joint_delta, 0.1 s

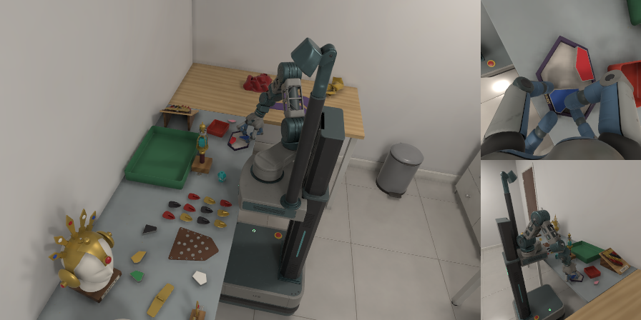R joints 125 -58 37 118 -23 24 8, 211 -399 789, 33 15 -93, 42 -91 1, 51, tips 0 -31 158, 21 0 125, 0 39 157, -21 0 125. Torso joints 572. Base. Camera 62 1210 2034, 8 -75 -66, -98 -17 8

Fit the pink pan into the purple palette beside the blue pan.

R497501474505500518509501t500500500i500500500m500501499r500500500 B500500500
